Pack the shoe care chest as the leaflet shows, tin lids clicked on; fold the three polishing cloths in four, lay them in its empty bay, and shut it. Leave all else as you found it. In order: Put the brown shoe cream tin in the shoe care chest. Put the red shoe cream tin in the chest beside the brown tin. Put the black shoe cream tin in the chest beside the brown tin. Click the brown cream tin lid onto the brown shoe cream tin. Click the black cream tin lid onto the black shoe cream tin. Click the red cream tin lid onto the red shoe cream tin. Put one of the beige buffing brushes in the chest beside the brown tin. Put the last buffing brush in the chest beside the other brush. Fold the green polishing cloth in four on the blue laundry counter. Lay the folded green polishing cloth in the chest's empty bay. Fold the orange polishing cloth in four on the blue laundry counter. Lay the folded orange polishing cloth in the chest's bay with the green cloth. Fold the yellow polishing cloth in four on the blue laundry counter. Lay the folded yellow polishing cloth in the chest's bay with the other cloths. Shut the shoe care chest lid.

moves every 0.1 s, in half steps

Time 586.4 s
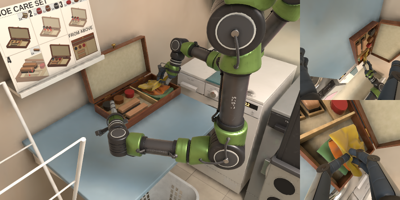C537 R513713581452580536478449583000t500492644i512505647m488508645e593648512 L467700472501571571467434567126t500603627i512399629m488400630e554656398

R506512492497502497500
R507512494
R505512495499502496500
R505512495
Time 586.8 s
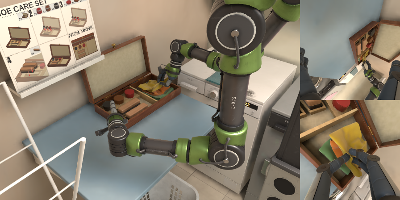C537 R513715580454581536478451584000t500492644i512505647m488508645e593648512 L467700472501571571467434567126t500603627i512399629m488400630e554656398

R505512495499504496500
R507512494
R507512494
R505512495500502498500
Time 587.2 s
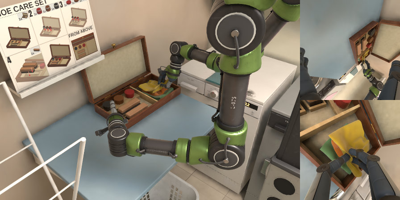C537 R514717580456582536478451585000t500492644i512505647m488508645e593648511 L467700472501571571467434567126t500603627i512399629m488400630e554656398

R505512495499502496500
R505510495499504496500
R505510495
R505510495498502499500
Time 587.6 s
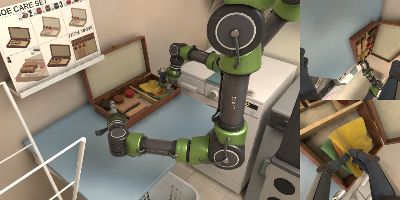C537 R515719579458583537479452585000t500492644i512505647m488508645e592648511 L467700472501571571467434567126t500603627i512399629m488400630e554656398

R503508495498502499500
hold
R501500498
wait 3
R505498495
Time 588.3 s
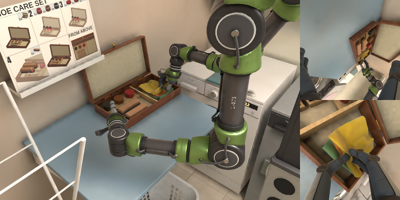C537 R515720579459584536479453586000t500492644i512505647m488508645e592648512 L467700472501571571467434567126t500603627i512399629m488400630e554656398

R508498492
R512498489
R512500489
R510500491
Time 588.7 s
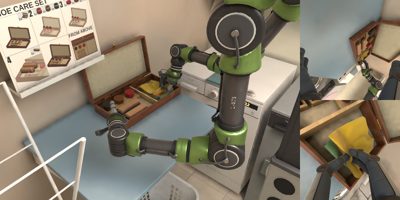C537 R516720577459584536479453586000t500492644i512505647m488508645e594649510 L467700472501571571467434567126t500603627i512399629m488400630e554656398

hold
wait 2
Ri500487494m500493497
Rt500506497i500494496m500498498
Rt500492500i500509499m500509500
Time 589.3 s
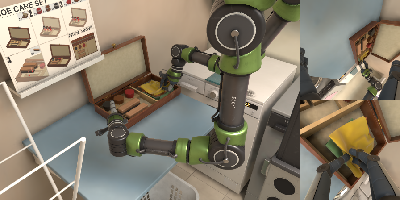C537 R517720577459584536479453586000t500492644i512506647m488509645e594649510 L467700472501571571467434567126t500603627i512399629m488400630e554656398

Rt500483501i500518499m500515501
Rt500481502i500520500m500516502
Ri500515501
R502498500t500495501i500507501m500505501
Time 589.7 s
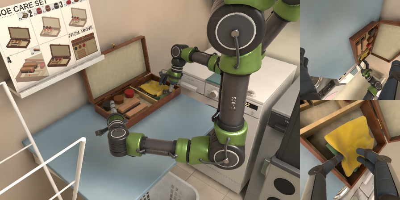C537 R517720577459584536479453586033t500474645i512524646m488525647e594649510 L467700472501571571467434567126t500603627i512399629m488400630e554656398

Rt500499500i500502500m500501500
hold
R503496497
hold
R503494497
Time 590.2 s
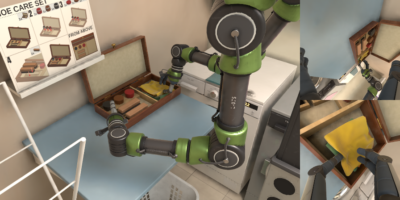C537 R517720577459584536479453586034t500474645i512525646m488525647e594649509 L467700472501571571467434567126t500603627i512399629m488400630e554656398

R503494497
R503494497
R505494495
R505494495
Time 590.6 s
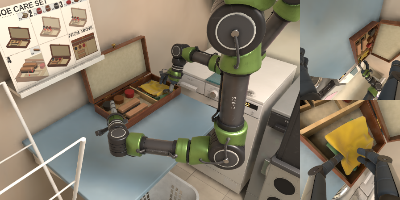C537 R517719576459584536479453586034t500474645i512525646m488525647e595650509 L467700472501571571467434567126t500603627i512399629m488400630e554656398

R508494492
R509492487
R513492485
R512488483
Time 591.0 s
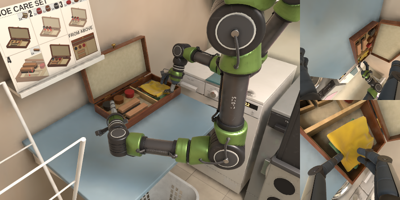C537 R519718575459584536479453586034t500474645i512525646m488525647e596650507 L467700472501571571467434567126t500603627i512399629m488400630e554656398

R514488482
R512484483
R510478483
R507470486
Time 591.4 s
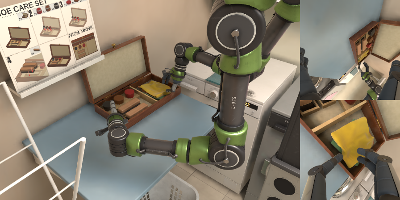C537 R521715572459584536480453586034t500474645i512525646m488525647e599652505 L467700472501571571467434567126t500603627i512399629m488400630e554656398

R505462486
R504456489
R502452489
R496448491
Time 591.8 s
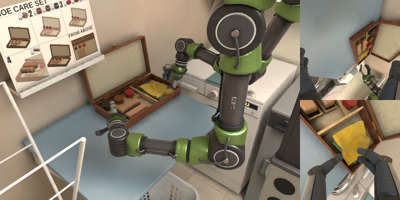C537 R521708570459584536479453586034t500474645i512525646m488525647e600652503 L467700472501571571467434567126t500603627i512399629m488400630e554656398

R490444494
R487442497
R484442500
R485450499
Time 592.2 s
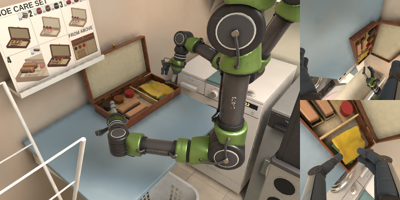C537 R519699570459584536479453586034t500474645i512525646m488525647e599652503 L467700472501571571467434567126t500603627i512399629m488400630e554656398

R489462498
R496478499
R500490498
hold
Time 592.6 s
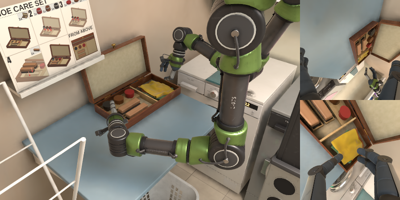C537 R517695570459584536479453586034t500474645i512525646m488525647e598651504 L467700472501571571467434567126t500603627i512399629m488400630e554656398

hold
R496492499500502502500t500496500i500504500m500504500
R490482500497508505500
R476466502494514510500
R466450504491522514500
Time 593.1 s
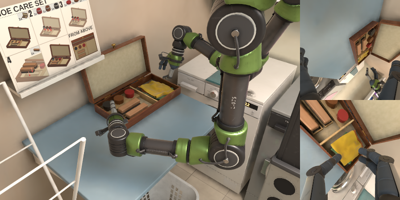C537 R515692570458583536485454588041t500470645i512529646m488529647e597651505 L467700472501571571467434567126t500603627i512399629m488400630e554656398

R454434507491528521500
R448424508489532523500
R444420507487534524500
R444420507485536524500
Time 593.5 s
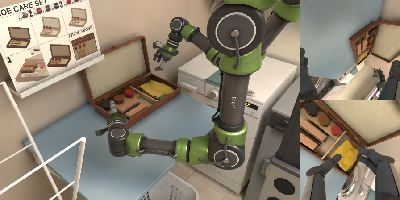C537 R506680572455580539507460591042t500470645i512529646m488529647e594650508 L467700472501571571467434567126t500603627i512399629m488400630e554656398

R442420506486536526500
R440422508486536526500
R436426509485534524500
R431432514485532522500
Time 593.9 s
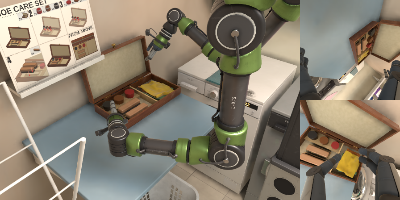C537 R495667573453578542531471590042t500470645i512529646m488529647e589647510 L467700472501571571467434567126t500603627i512399629m488400630e554656398

R424444518484532520500
R417452522482530519500
R413460523482530519500
R411462525482528519500
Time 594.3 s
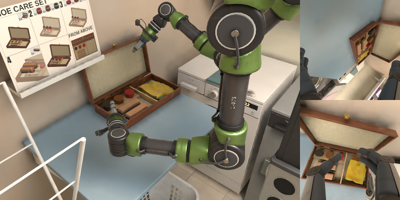C537 R481660577452577542550484585042t500470645i512529646m488529647e581642515 L467700472501571571467434567126t500603627i512399629m488400630e554656398

R412464527483528516500
R414466527483528516500
R421472529487524513500
R431480529490518511500
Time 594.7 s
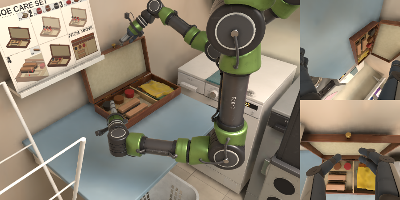C537 R466655582452577542563496578042t500470645i512529646m488529647e572635520 L467700472501571571467434567126t500603627i512399629m488400630e555656398

R445488529494510508500
R459496526497506505500
R473500523
R483500514
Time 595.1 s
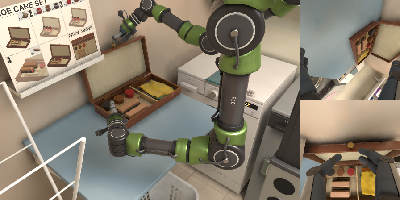C537 R459654586452577542566500575042t500470645i512529646m488529647e566628524 L467700472501571571467434567126t500603627i512399629m488400630e555656398

hold
R499498502
hold
hold
hold
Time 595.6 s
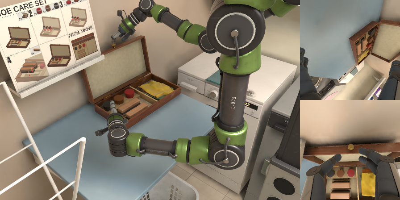C537 R458654587452577543566500575042t500470645i512529646m488529647e565627525 L467700472501571571467434567126t500603627i512399629m488400630e555656398

Rt500504500i500496500m500496500
R500502502t500504499i500497500m500497499
R499504502t500514496i500490498m500489497
R497508505t500504499i500497499m500496499
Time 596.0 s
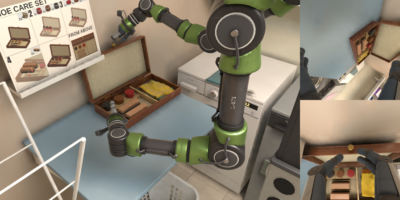C537 R458655588452577543566499575028t500478644i512523646m488523645e564627525 L467700472501571571467434567126t500603627i512399629m488400630e555656398

R495508505498500499500t500513496i500490497m500489497
R496508507t500494502i500503501m500504501
R496508507498502499500m500504502
R496508507i500505502
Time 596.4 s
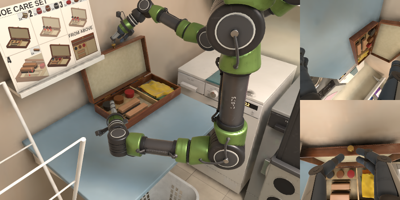C537 R457657589453578542566500575030t500476645i512524646m488523646e563625526 L467700472501571571467434567126t500603627i512399629m488400630e555656398

R496508507m500503501
R495508505
R495508505498500499500
R495508505
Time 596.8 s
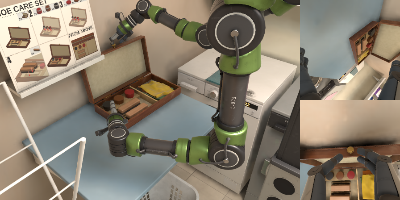C537 R455658590453578542566500575034t500474645i512525646m488525647e562623527 L467700472501571571467434567126t500603627i512399629m488400630e555656398

R496508507498502499500
R496508507
R496508507
R495508505
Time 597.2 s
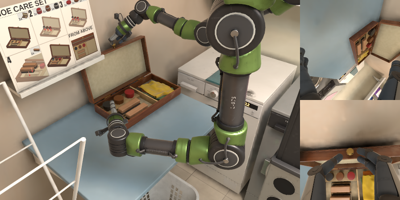C537 R454660592454579541567500574034t500474645i512525646m488525647e560621528 L467700472501571571467434567126t500603627i512399629m488400630e555656398

R496508507500500498500
R496508507
R496508507
R497508505
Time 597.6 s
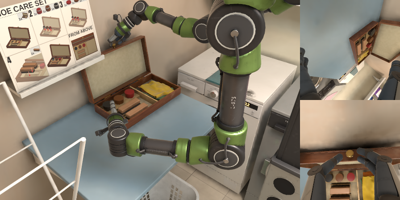C537 R453662593455579541567500574034t500474645i512525646m488525647e559618530 L467700472501571571467434567126t500603627i512399629m488400630e555656398

R497508505
R497508505
R497510503
R497508503
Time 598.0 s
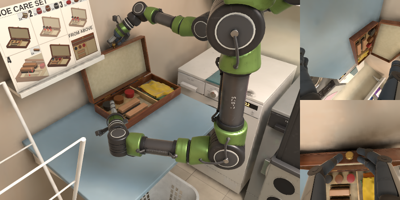C537 R452664594455579541567500574034t500474645i512525646m488525647e558616531 L467700472501571571467434567126t500603627i512399629m488400630e555656398

R497506503
hold
hold
hold
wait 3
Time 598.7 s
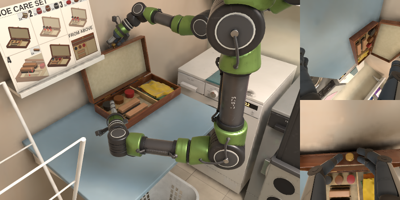C537 R451665595455579541567500574034t500474645i512525646m488525646e557614532 L467700472501571571467434567126t500603627i512399629m488400630e555656398

R505500497
hold
hold
hold
Rt500504500i500495500m500496500
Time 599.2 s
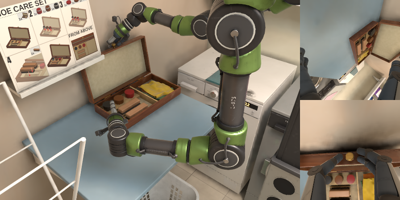C537 R451665595455579541567500574034t500474645i512525646m488525646e557615531 L467700472501571571467434567126t500603627i512399629m488400630e555656398

hold
Rt500504500m500495500
Rt500504500i500495500m500495500
Rt500504500i500496500m500495500
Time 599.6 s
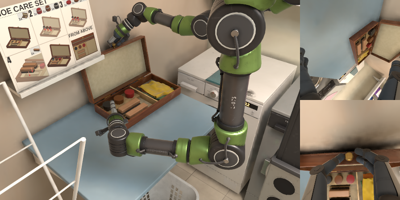C537 R452664595455579541567499574024t500479645i512519646m488522647e557615531 L467700472501571571467434567126t500603627i512399629m488400630e555656398

Rt500504500i500495500m500495500
Rt500499500i500495500m500494500
Ri500495500m500494500
Ri500495500m500494499
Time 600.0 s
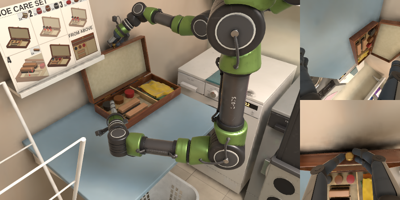C537 R452664595455579541567499574020t500479645i512513646m488518647e557615531 L467700472501571571467434567126t500603627i512399629m488400630e555656398

Ri500495500m500493499
Ri500495500
Ri500495500m500494500
Ri500495500m500495500
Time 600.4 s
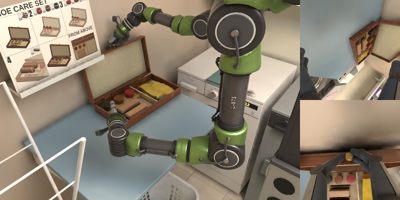C537 R452664595455579541567499574015t500478645i512509647m488513647e557615531 L467700472501571571467434567126t500603627i512399629m488400630e555656398

Ri500495500m500495500
Rm500494500
R501502496498500500500m500494499
R501502496t500502500i500497499m500497499
Rt500507498i500494497m500494497
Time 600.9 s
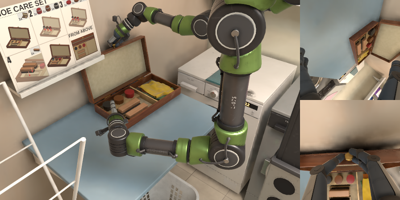C537 R452664595455579541567500574013t500478645i512506647m488511647e557614532 L468700472501571571467434567126t500603627i512399629m488400630e555656398

Rt500511496i500491495m500491495
Rt500512496i500490495m500490495
Rm500489495
Ri500495499
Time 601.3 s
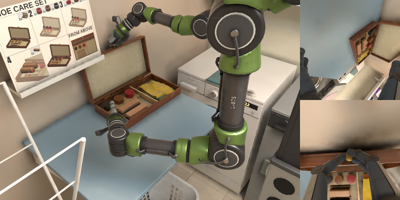C537 R451665595455579541567500574006t500482644i512501644m488510646e557614532 L467700472501571571467434567126t500603627i512399629m488400630e555656398

Rm500488495
Ri500499500
Rt500510496m500487495
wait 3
R505500495
R506500492
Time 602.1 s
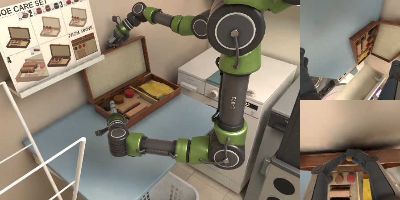C537 R451664595455579541567500574005t500482644i512500644m488510647e557615532 L467700472501571571467434567126t500603627i512399629m488400630e555656398

R510498489
R512498489
R513498487i500500501m500486494
R513498487
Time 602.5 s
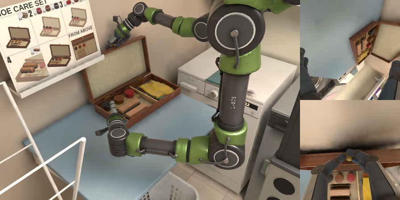C537 R452664594455579541567500574005t500482644i512500644m488510647e558617530 L467700472501571571467434567126t500603627i512399629m488400630e555656398

R515498486
R515498486
R515498486500502498500
R513498487
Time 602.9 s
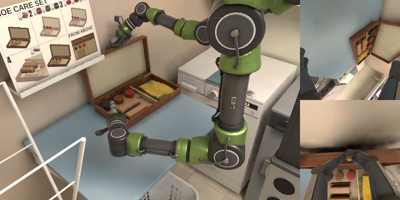C537 R455663592455579541567500574005t500482644i512500644m488510647e561621529 L467700472501571571467434567126t500603627i512399629m488400630e555656398

R513500487
R513500487500500500500i500501502m500485493
R515500486
R515500486
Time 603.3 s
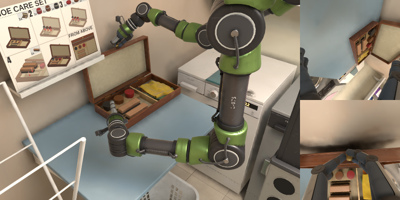C537 R456663590455579542568500574005t500482644i512499644m488511647e562624527 L467700472501571571467434567126t500603627i512399629m488400630e555656398

R515500486
R513500487i500503502
R514502489
R514502489
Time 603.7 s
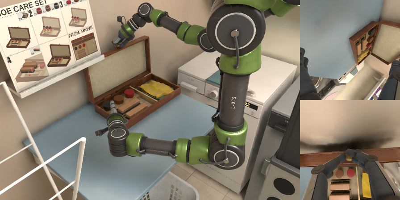C537 R458662588454579542568500574005t500482644i512499644m488511647e564626525 L467700472501571571467434567126t500603627i512399629m488400630e555656398

R514502489
R515502486
R515502486
R516502488
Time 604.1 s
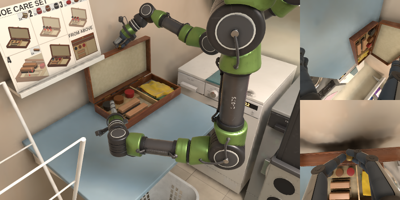C537 R460662587454578542568500574005t500482644i512499644m488511647e566629524 L467700472501571571467434567126t500603627i512399629m488400630e555656398

R514502489
R514504489
R514504489
R514504489
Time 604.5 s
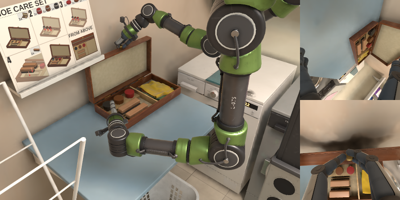C537 R462662585454578542568500574005t500482644i512499644m488511648e567631523 L467700472501571571467434567126t500603627i512399629m488400630e555656398

R516504488
R516504488
R514504489
R514504489
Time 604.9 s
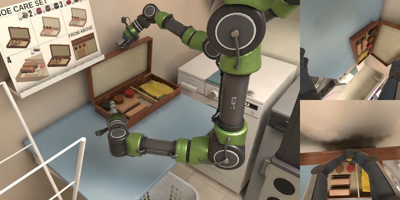C537 R464662583454578542568500574006t500482644i512499644m488511648e569633521 L467700472501571571467434567126t500603627i512399629m488400630e555656398

R514506489
R514506489
R514506489500500500500
R514506489
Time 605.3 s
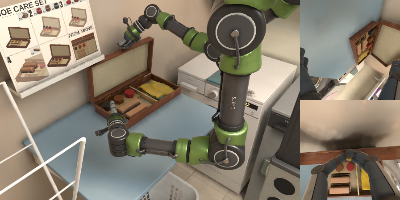C537 R466662582454578542568500574006t500482644i512499644m488511648e571635520 L467700472501571571467434567126t500603627i512399629m488400630e554656398

R514506489i500504503m500484492
R514506489
R514506489
R514508489m500482491
